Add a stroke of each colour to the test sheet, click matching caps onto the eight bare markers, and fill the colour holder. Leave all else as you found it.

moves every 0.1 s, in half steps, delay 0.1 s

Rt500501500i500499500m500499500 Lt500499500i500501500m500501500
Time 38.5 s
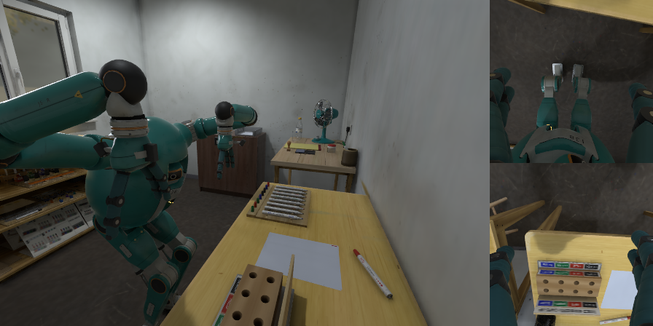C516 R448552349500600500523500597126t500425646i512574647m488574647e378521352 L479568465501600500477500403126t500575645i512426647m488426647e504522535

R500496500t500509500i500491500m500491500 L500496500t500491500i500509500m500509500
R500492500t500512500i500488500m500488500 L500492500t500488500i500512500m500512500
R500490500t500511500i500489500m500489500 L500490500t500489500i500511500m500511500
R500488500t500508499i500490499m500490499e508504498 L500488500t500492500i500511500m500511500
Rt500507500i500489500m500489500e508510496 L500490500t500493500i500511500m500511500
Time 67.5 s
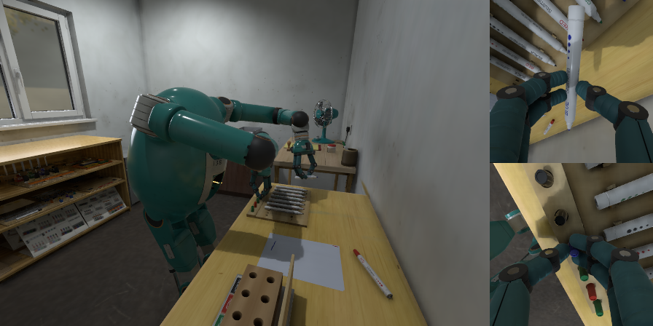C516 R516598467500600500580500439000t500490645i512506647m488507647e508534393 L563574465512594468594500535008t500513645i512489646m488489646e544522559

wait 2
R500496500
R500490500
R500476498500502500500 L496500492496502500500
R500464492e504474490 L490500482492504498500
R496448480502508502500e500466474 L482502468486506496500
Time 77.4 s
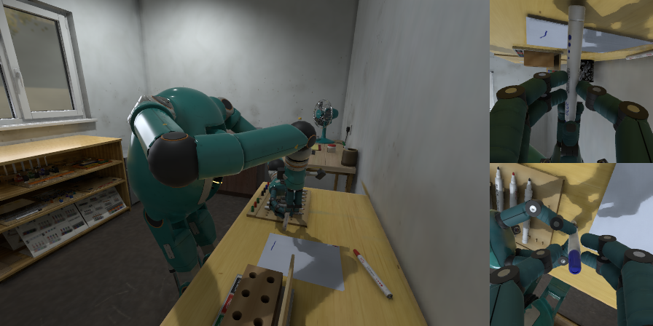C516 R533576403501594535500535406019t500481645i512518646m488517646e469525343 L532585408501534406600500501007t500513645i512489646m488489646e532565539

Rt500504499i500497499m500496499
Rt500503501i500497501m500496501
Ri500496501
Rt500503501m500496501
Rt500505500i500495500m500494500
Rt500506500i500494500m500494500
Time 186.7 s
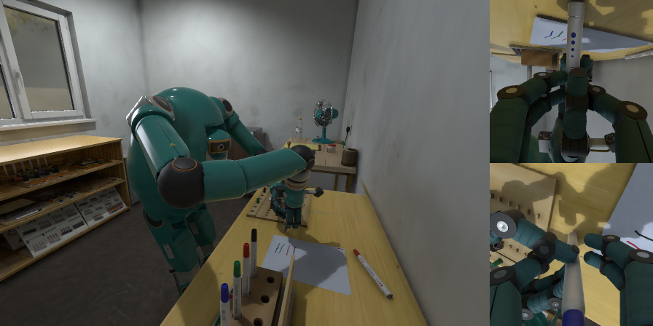C516 R534591407501593536501536407028t500477645i512522646m488522646e471537347 L533584407502534406600500502007t500513645i512488646m488489646e523575536

R496486494
R498466488
R502448482
R502446482
R500454484
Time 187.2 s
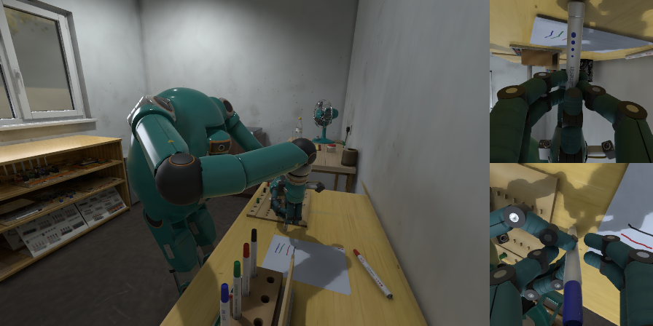C516 R534586405500593536501536407028t500477645i512522646m488522646e470534345 L533584407501534406600500502007t500513645i512488646m488489646e523575536

R500464488t500505500i500495500m500496500
R500476492
R500488496t500502500i500499500m500499500
Rt500503499i500498499m500498499
R500500500t500501500i500499500m500498500
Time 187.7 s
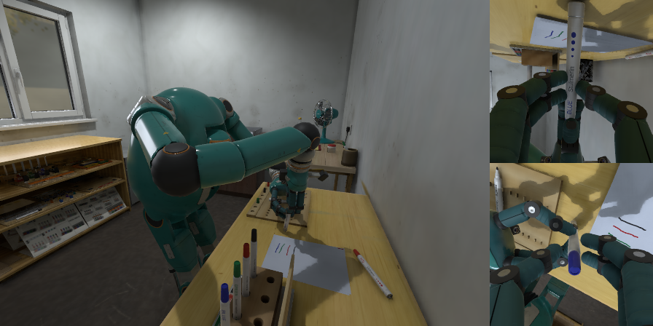C516 R534576402500593536501536407020t500481645i512518646m488519646e470529344 L533584407501534406600500502007t500513645i512488646m488489646e523575536

Rt500503499i500498500m500498500
Rt500502501m500499501
Rt500504500i500496500m500496500
Ri500496500m500496500
Rt500505500i500496500m500495500
Rt500504500i500496500m500496500
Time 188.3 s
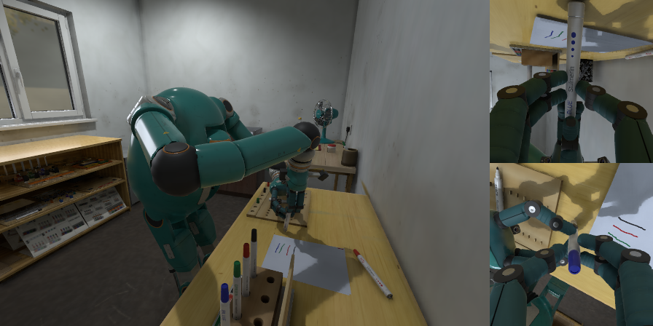C516 R534576402500593536501536407011t500486645i512514646m488514646e470529344 L533584407501534406600500502007t500513645i512488646m488489646e523575536

Rt500504500i500496500m500496500
Rt500499500i500496500m500495500
Rt500499500i500496500m500501500
Ri500498500m500501500
Rt500505499m500498499
Rt500506498i500498499m500496499
Rt500505499i500499499
Ri500498499
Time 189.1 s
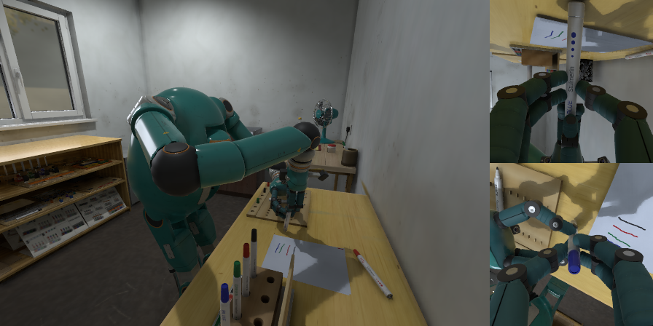C516 R534576402499593536501536407005t500489645i512510647m488512647e470529344 L533584407501534406600500502007t500513645i512488646m488489646e523575536

Rt500503499
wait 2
Lt500488495i500511495m500511495
L500502502t500499500i500501500m500501500
L500500504t500501500i500499500m500499500
R500500498 L500500506t500502500i500497500m500497500
R500498492 L500498508t500503499i500496499m500496499
R500492484 L500494514t500504500i500495500m500495500
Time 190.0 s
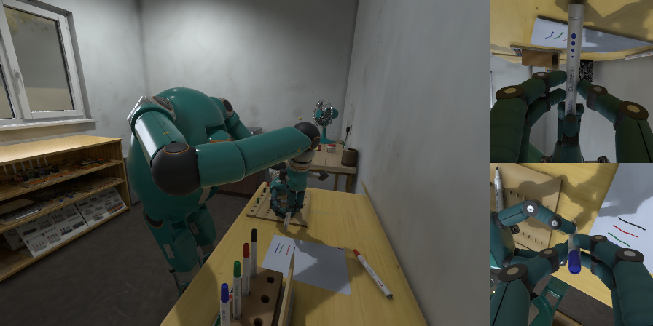C516 R534576402499593536501536407005t500489646i512510646m488511647e470529344 L533584408502534406600500502011t500515646i512487647m488487647e522575537

R496484468496502500500e486478490 L502490526504496502500e490504520
R490476452492506502500 L504488540510490506500
R478466438484510502500 L506486550516484512500
R470460428476516504500 L508488554520480516500t500501500
R464456420472518504500 L510486556522478516500
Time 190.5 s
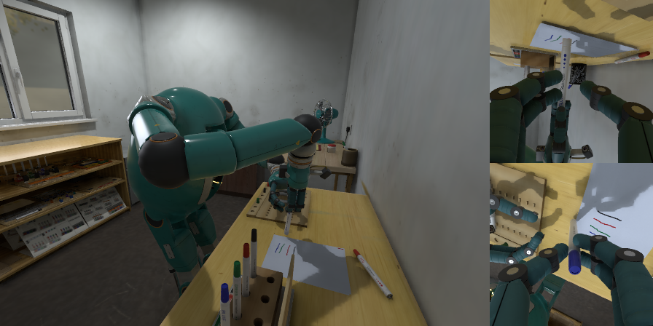C516 R531571391500595530497530405005t500489646i512510646m488512647e465524341 L534582416506541409600504508020t500518646i512482647m488482647e520576542

R458456418470520504500 L512488558524476516500
R456458416470520506500 L512488556524476518500
R458462414470518506500m500496498 L512488556524476518500e510490504
R460472410478514504500 L512486556524476518500
R462484404486508502500 L512488556526474518500
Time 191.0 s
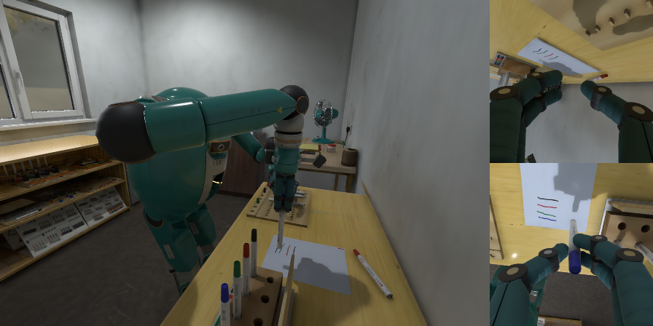C516 R521559369499600504479504402005t500489646i512510646m488511647e454511336 L538579432516561422594515532020t500519646i512482647m488482647e521574546

R462494398492504502500 L512488556526474516500
R464500396 L512490556524476516500
R464502396 L512494556524476518500
R464504396 L514500556526476518500
R464504396 L512506554526476518500
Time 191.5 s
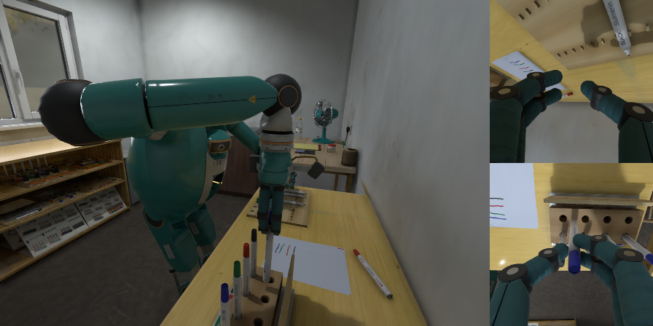C516 R511557344498600497475497403005t500489646i512510646m488511646e438504333 L541577446521577440582519554020t500519646i512482647m488482647e526568547

R464504400500500500500 L512510554526476518500
R468504412e476484502 L514512556524476518500e522470512
R476504428e486488502 L514512556524476518500e530450524
R484504452 L514514556526476518500e534438528
R490502472 L514512556526476518500e532436528
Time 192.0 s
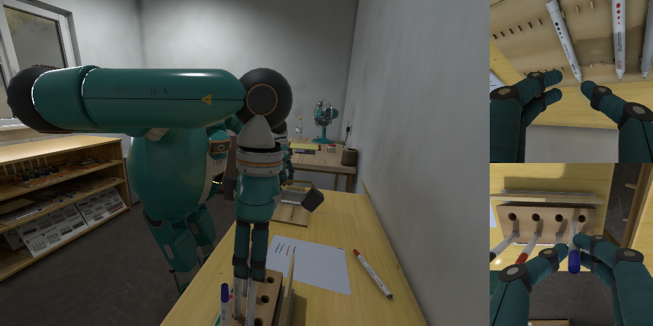C516 R501558317498600498475497403005t500489646i512510646m488511646e430501334 L544580463517593467562516576020t500519646i512482647m488482647e532561550

R496504488 L514514556524476518500e526438528
L514512556524476518500e522438526
L512512552524476516500e518444520
R500500500 L510512548522478516500e514456516
L508508536516484512500e510468512
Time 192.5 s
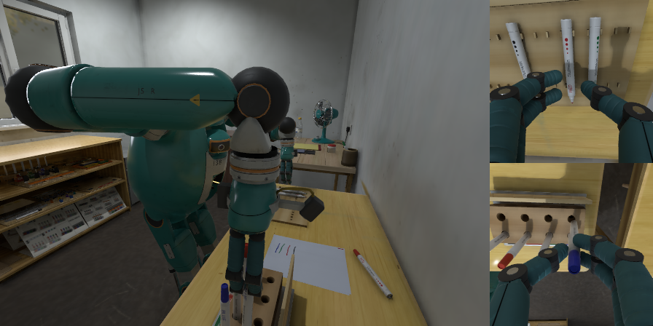C516 R500559313498600497475497403005t500489646i512510646m488511646e429500334 L548583479506599491542505591020t500519646i512482647m488482647e539544557

L508504524510490508500e506478508
L504502512e502488504
hold
hold
hold
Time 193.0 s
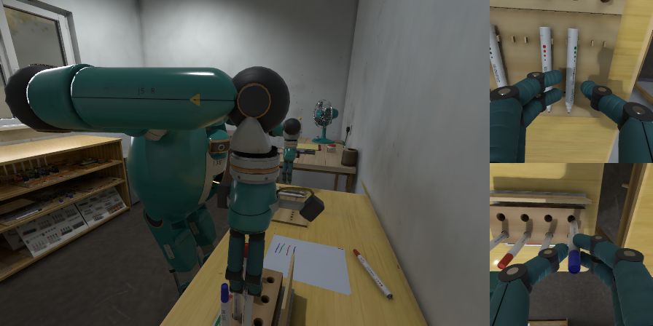C516 R500559313498600497475497403005t500489646i512510646m488511646e429500334 L549585485500600500533500594020t500519646i512482647m488482647e540539559

R502502502 L504508498
R504502502 L508516496
R506504502 L512526496
R506506502 L516532494
R506510504 L518538494
R506512502 L514540496
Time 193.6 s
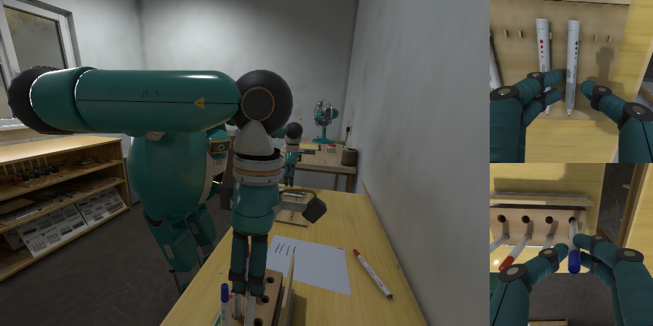C516 R501560313498600497475497403005t500489646i512510646m488511646e430501334 L552590484500600500534500594020t500519646i512482647m488482647e540541558

R504514502 L506536498
R502514500 L502528498500500500500
R500512500 L500518500
L500512502
R500502500
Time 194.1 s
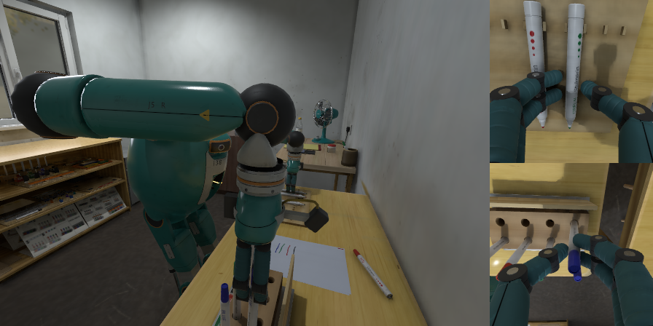C516 R502563314498600497475497403005t500489646i512510646m488511646e431503333 L554598483500600500534500594020t500519646i512482647m488482647e539545557

hold
hold
hold
R500504500t500504498i500499499m500497499 Lt500495500i500505500m500505500
R498508498502500498500
R498516496 Lt500495500i500505500
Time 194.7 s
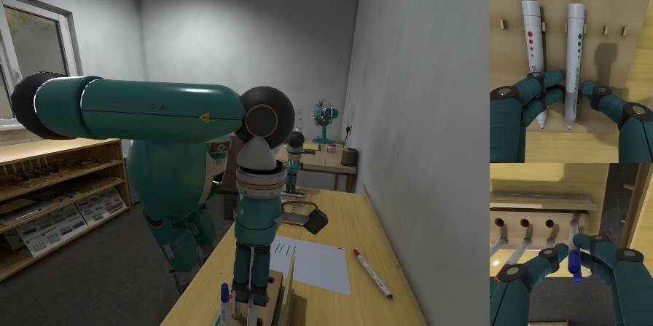C516 R502564314498600497475497403005t500489646i512510646m488511646e431503333 L554598483500600500534500594020t500519646i512482647m488483646e539545557

R498520496502500498500 Lt500495500i500505500m500505500
R498524496504500498500 Lt500495500i500505500m500505500
R496522494504500496500 Lt500495498i500503499m500503499
R498518496 Lt500486493i500510495m500510495
R498512498502500498500t500503499m500497499 L500506500t500477487i500517491m500517491
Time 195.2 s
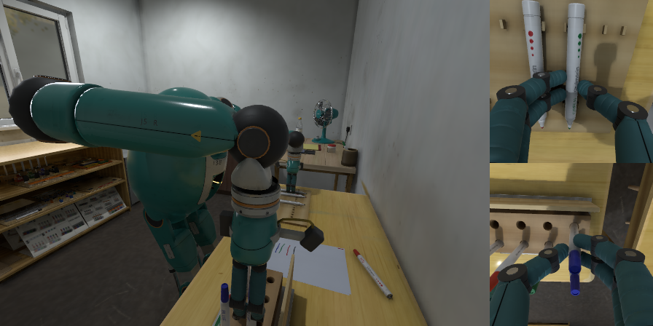C516 R501569313501600500475500403005t500489645i512510646m488512647e429504333 L554598483500600500534500594011t500515646i512487647m488487647e539545557

R500508500t500501500i500499500m500499500 Lt500475486i500520491m500519491
R500506498t500499500i500501500m500501500 Lm500519491
Rt500498500i500502500m500502500
R500498498t500497500i500504500m500504500
R500492496t500495500i500505500m500505500 Li500519491
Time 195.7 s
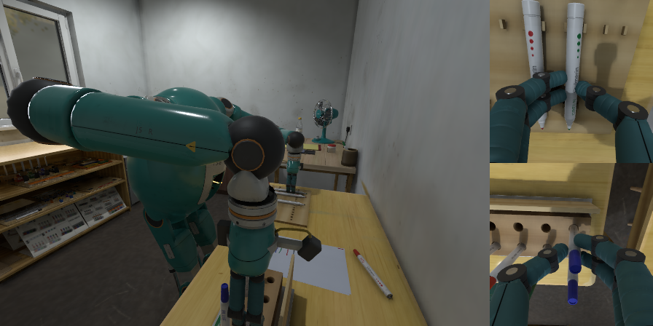C516 R501571312501600501475501403007t500488645i512511646m488513647e429504333 L554598483500600500534500594008t500513645i512488646m488488646e539545557

R500486496t500495500i500505500 L500502500
R500484498t500496500 L500496500
R500480500 L500488500
R500470500 L500476500
R500458504 L500466498500504500500
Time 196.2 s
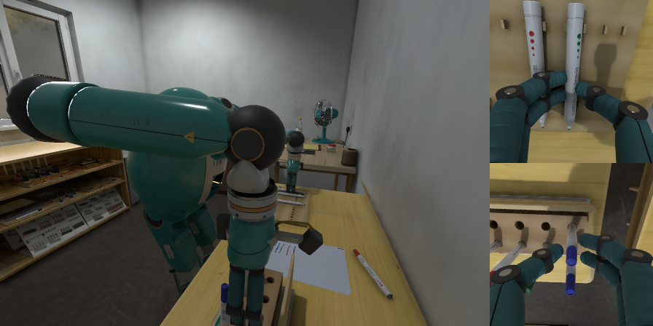C516 R501568312501600501475501403018t500482646i512517646m488518647e429503333 L554597483500600500534500594008t500512645i512488646m488488646e539544557

R498454514500496500500 L502456494498510498500
R496456528500492502500 L504450490494516494500
R496464550500488500500 L504448486492522492500
R494476572500486500500m500499500 L504450484492530492500
R492488590500482500500 L504452480492534492500
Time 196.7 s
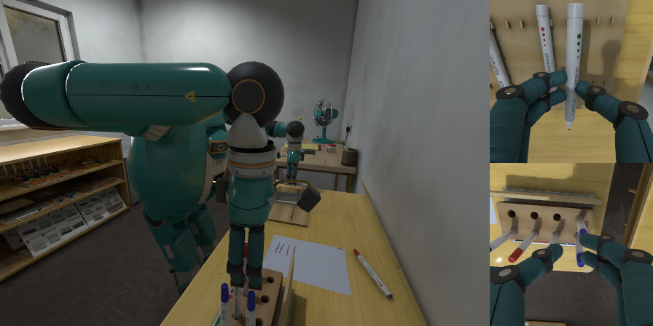C516 R500557318502600501480501402019t500482646i512517646m488518647e427499334 L554586481504600496544502590008t500512645i512488646m488488646e541539557

R492496604500478500500 L506456476490534490500
R490500610500476502500 L508466472490534490500
R490500610500474502500 L510474466490536490500
R492500610502474500500 L510486458488536490500
R494504610502476500500 L512494452488536490500
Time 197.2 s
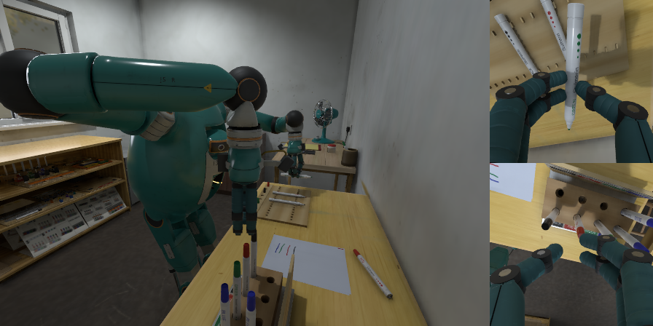C516 R498555345501600500500500400018t500482646i512517646m488517647e424495335 L556575474510598486570503571008t500512645i512488646m488488646e543534555

R498506610502476500500e538520496 L514498450490536490500
R502508610500476500500e554524494 L514500450490534490500
R508514608500476500500 L512502456490530490500
R512520608502476500500 L510502464492526492500
R516524608502476502500 L508502474494518494500
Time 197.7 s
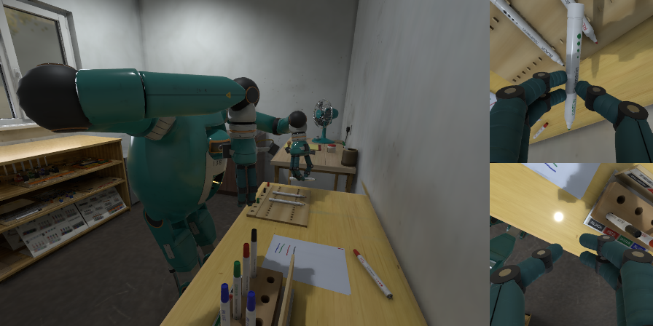C516 R498557375501600500523499403018t500482646i512517646m488517647e435501334 L559574461512595473589501545008t500512645i512488646m488488646e545536550

R518524606500476502500 L506500484496512496500
R520524606500476500500 L502500492
R520524608502476500500 L500500498498502500500
R518524608502476500500
R518526608500476500500
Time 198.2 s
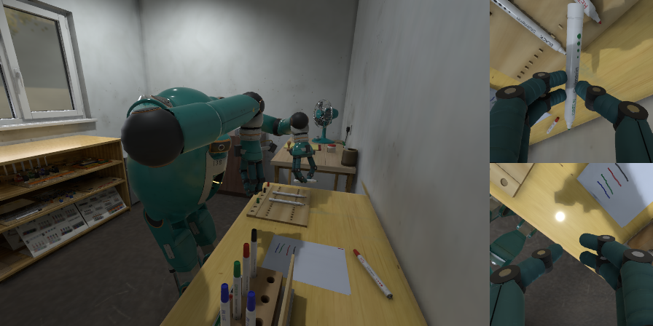C516 R503563404500600500544500410018t500482646i512517646m488517647e465515340 L560574456512594469593500535008t500512645i512488646m488488646e545536548

R520526606500476500500
R520528606502476500500 L500500500
R518532604502476500500 Lt500477488i500520491
R516540600500476500500
R516548596500476498500
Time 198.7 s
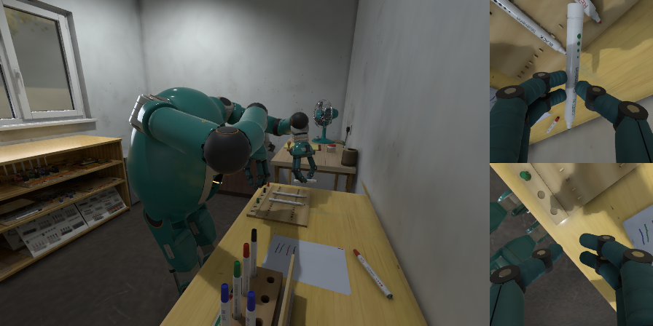C516 R508571432499600500563501422018t500482646i512517646m488517647e492525360 L560574456512594468593500536008t500513645i512488646m488488646e545536548

R514552590502476498500
R514548578502478500500
R512542564500482500500
R508532546500488498500
R504520530502492498500
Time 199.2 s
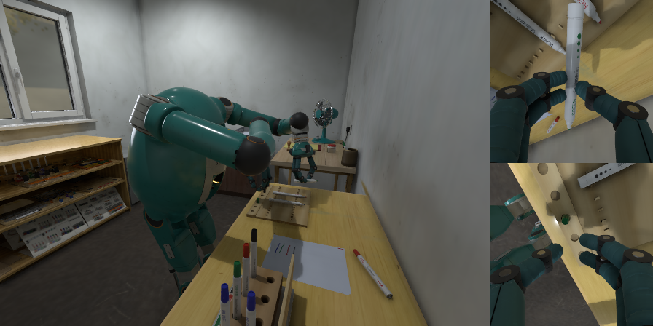C516 R512584454499600499577500437018t500482646i512517646m488517647e503533381 L560574456512594468593500536008t500513645i512488646m488488646e545536548

R502510514
hold
hold
hold
R500506500
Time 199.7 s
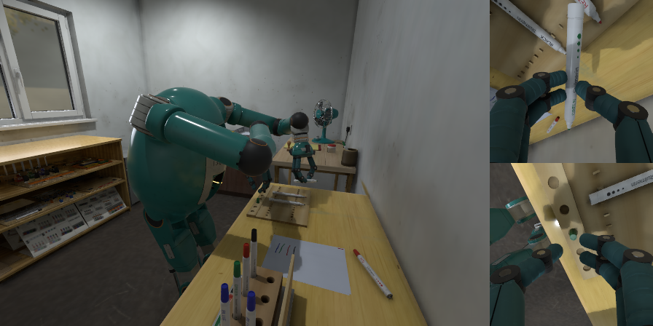C516 R513587458500600500580500440018t500482646i512517646m488517647e504535384 L560574456512594468593500536008t500513645i512488646m488488646e545536548

R500512500
R500522500
R500528500
R500532500
R500532500
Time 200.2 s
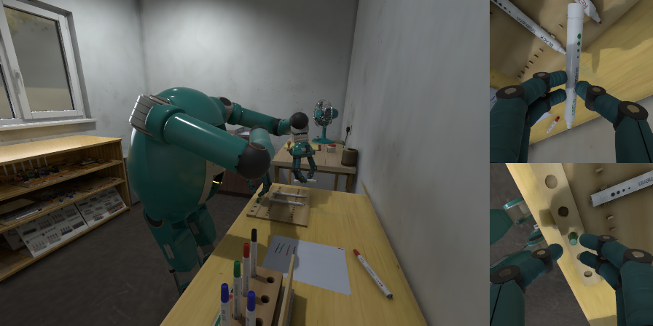C516 R513592458500600500580500440018t500482646i512517646m488517647e503537384 L560574456512594468593500536008t500513645i512488646m488488646e545536548

R498528500
R500522500
R500516500
R500510500
hold
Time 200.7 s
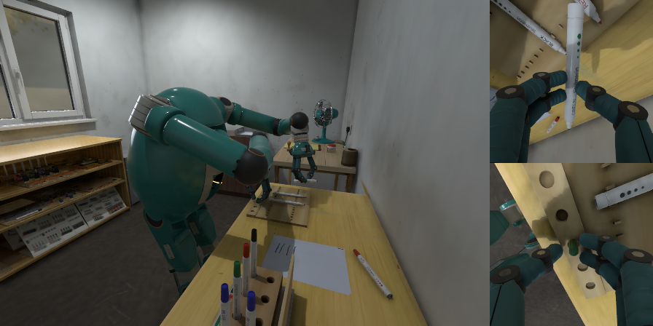C516 R513598458500600500580500440018t500482646i512517646m488517647e502541384 L560574456512594468593500536008t500513645i512488646m488488646e545536548

hold
Rt500504500i500497500m500495500
Rt500505500i500496501
Rt500505500m500494500
Rt500505500i500495500m500494500
Rt500505500i500494500m500494500
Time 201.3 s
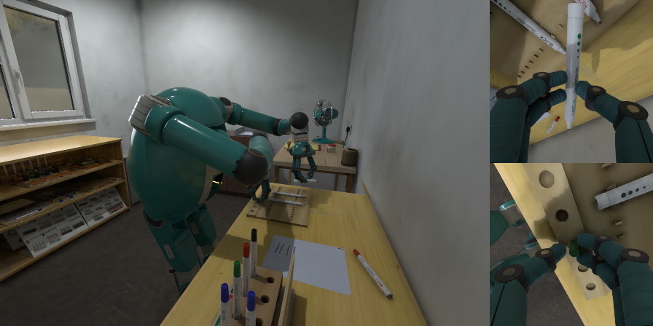C516 R513598458500600500580500440012t500485646i512515647m488513647e502541384 L560574456512594468593500536008t500513645i512488646m488488646e545536548

Rt500505500i500494500m500494500
Rt500505500i500494500m500495500
Rt500501499i500499499m500498499
Rt500504498i500498498m500496498
Ri500498498
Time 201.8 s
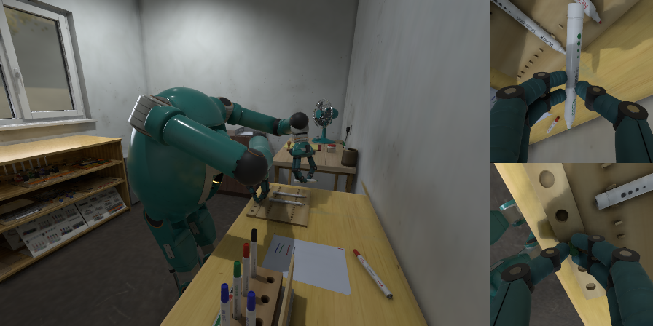C516 R513598458500600500580500440001t500490646i512508647m488508648e502541384 L560574456512594468593500536008t500513645i512488646m488488646e545536548

Rt500505498i500496499m500495498
hold
hold
R500496500
R500488500 L500500498
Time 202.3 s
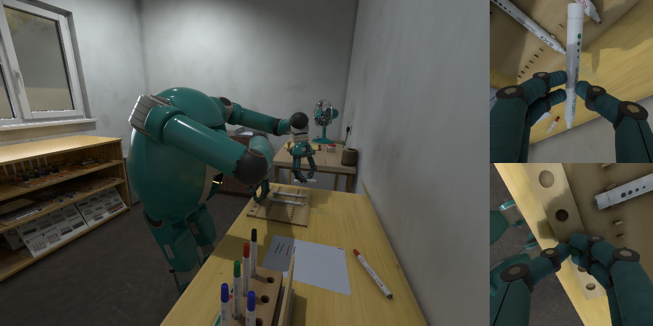C516 R513598458500600500580500440000t500491646i512507646m488507647e502541384 L560574456512594468593500536008t500513645i512488646m488488646e545536548

R500472498500502500500 L496500492496502498500
R498458492500504502500e506474490 L490500486492504498500
R496442478504510502500e500466474 L484502474486506498500
R492430462506516504500 L478504462480508496500
R488424444508524506500 L470506448474510494500
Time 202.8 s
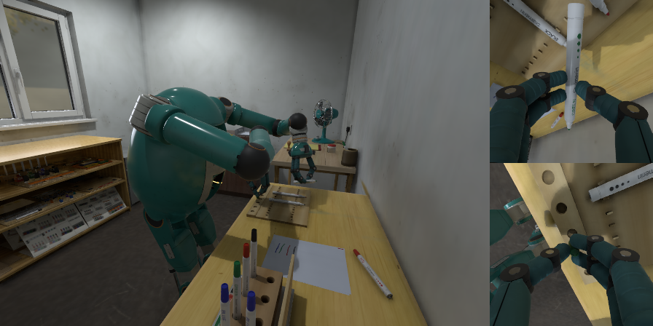C516 R512591457500600501578501438000t500491646i512507646m488507647e503536381 L559574454512593464594501534008t500513645i512488646m488488646e544538548

R488422430510530506500 L466506440468512494500
R492428420510532506500 L462506434466512494500
R498436414512532506500 L462506434464512492500
R508446408512532508500 L460508432464514492500
R516456402510534508500 L460512434464514492500t500478489i500520490m500520491
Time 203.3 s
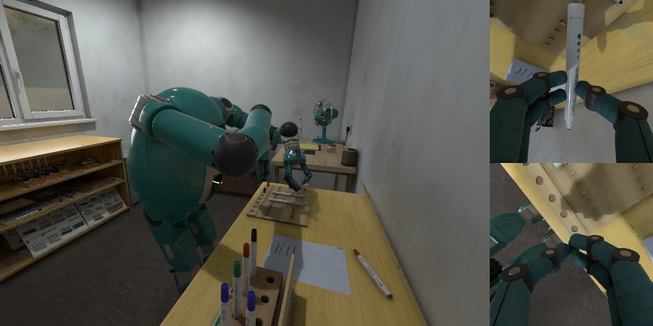C516 R510569438497599512558511419000t500491646i512507646m488507647e492527361 L549575437512577437597504522008t500513645i512488646m488488646e540549547

R524462400510534508500 L462512434464514494500
R528464398512532506500 L464514434464514494500
R530466400512532506500 L464514434464514492500
R536472406510532506500 L464516438466512492500
R550482422510532506500 L470520448472510494500
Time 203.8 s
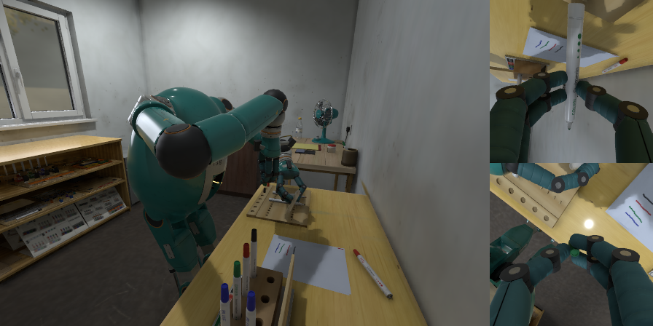C516 R515559414496597523532523408000t500491646i512507646m488507647e471521343 L540578420506555417600503509008t500513645i512488646m488488646e532563542

R562494440510532506500 L476524458478508496500
R566506462510528506500 L484524472484506498500
R558516480506520504500 L490522484490504498500e484518492
R538518494504512502500 L496516492
R520512500502506500500 L498510498498500500500
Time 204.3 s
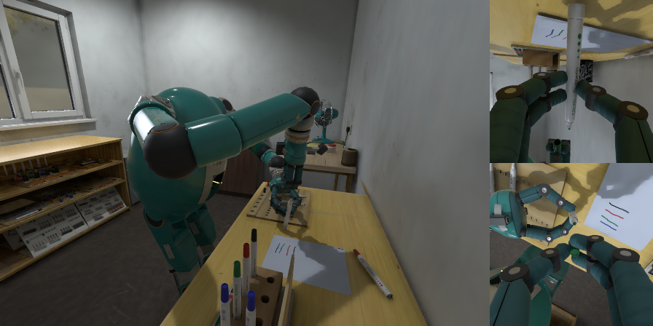C516 R531558397498594534503534406000t500491646i512507646m488507647e469521342 L533583408501535406600500501008t500513645i512488646m488488646e527571538

L500506500
R502502500
R500502500
hold
hold
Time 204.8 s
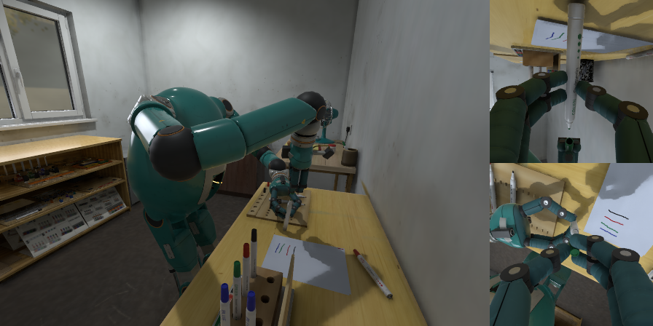C516 R534559397499594534501534406000t500491646i512507646m488507647e470522343 L533584407501534406600499501008t500513645i512488646m488488646e526571538

R500502500498502498500
R498506500
R498510502498500498500
R498514504498500496500
R498520506496502496500
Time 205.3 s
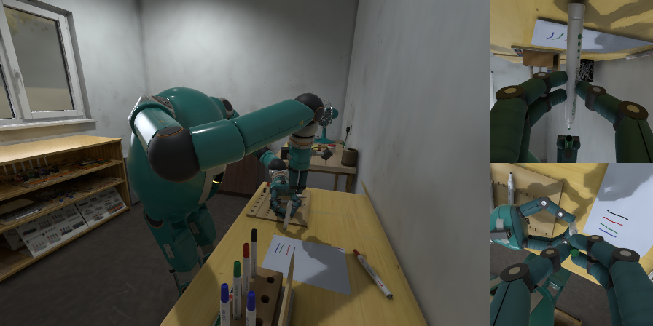C516 R533560397500594533500533406000t500491646i512507646m488507647e470522343 L533584407501534406600499501008t500513645i512488646m488488646e526572538

R498522506
R500520508
R500520508500500498500
R500520508
R500518506
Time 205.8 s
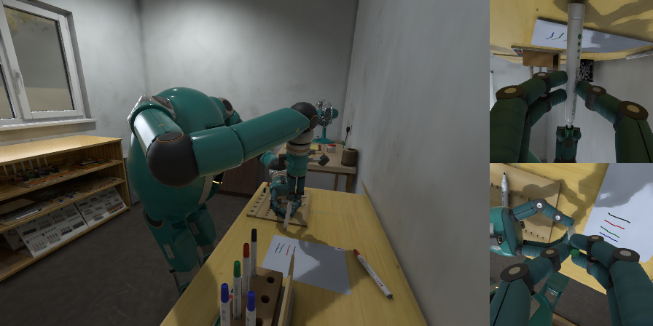C516 R533566399503595531500531405000t500491646i512507646m488507647e469525343 L533584407501534406600499501008t500513645i512488646m488488646e526571538

R500512504
R500508504
hold
hold
hold
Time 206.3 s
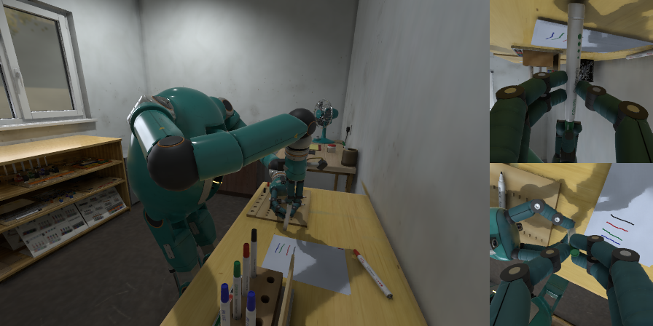C516 R533569400503595531501531405000t500491645i512507646m488507647e469527343 L533584407501534406600499501008t500513645i512488646m488488646e526571538

Rt500503499i500499500m500497499
Rt500498499i500504500m500502499
Rt500493500i500509500m500508499
Rt500492500i500510500m500509499
Rt500493500i500509500m500509500
hold
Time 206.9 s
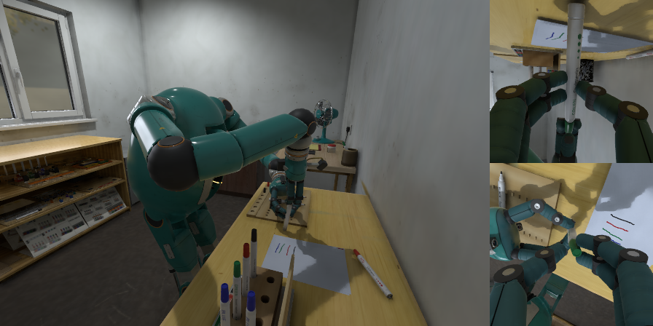C516 R533569400503595531501531405013t500484645i512515646m488514646e469527343 L533584407501534406600499501008t500513645i512488646m488488646e526572538

Ri500502500m500502500
hold
R500504500t500495500i500504500m500505500
R502512502502500502500
R502524506504498504500
R502538510506498504500
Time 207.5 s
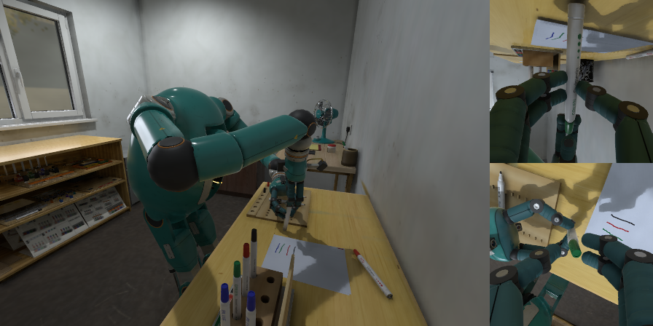C516 R533570400503595532500532405025t500479645i512520646m488520646e469527343 L533584407501534406600499501008t500513645i512488646m488488646e526571538

R502550514506500502500
R502558518504500502500
R500558520
R500554520
R500544516
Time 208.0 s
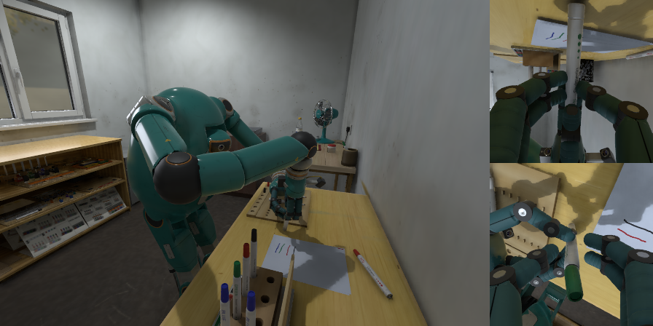C516 R533583405500593536501536407028t500477645i512522646m488522646e470535346 L533584407501534406600499501008t500513645i512488646m488488646e526572538

R502534512
R502524510
R500518506
R498520508
R498524508
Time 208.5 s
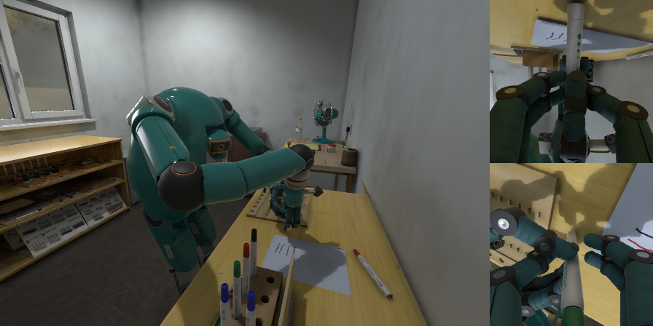C516 R534591407500594535501535406028t500477645i512522646m488522646e470539347 L533584407501534406600499501008t500513645i512488646m488489646e526571538

R498526510
R496528510
R494526508
R494518506e500502498
R496506502
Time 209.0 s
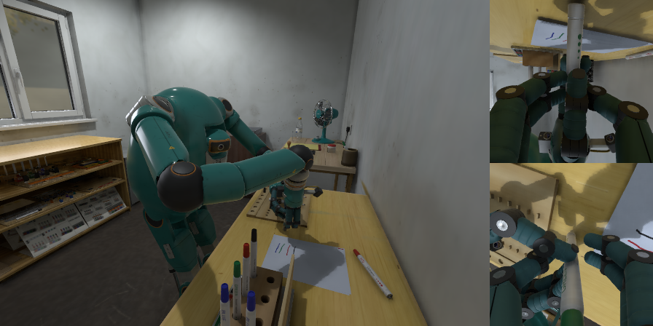C516 R534591407501594535501535406028t500477645i512522646m488522646e470539348 L533585407501534406600500501008t500513645i512489646m488489646e526571538

R498490496
R498468488
R500448482
R500444482
R500454484
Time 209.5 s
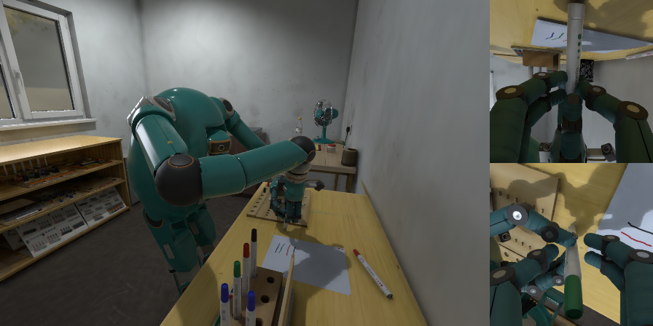C516 R534583405500594535500535406028t500477645i512522646m488522646e470535346 L533584407501534406600499501008t500513645i512489646m488489646e526572538

R500466488t500504500i500495500m500496500
R500476494
R500488496t500504500m500496500
Ri500499500m500498500
Rt500504499i500497499m500497499 Li500519491m500520490
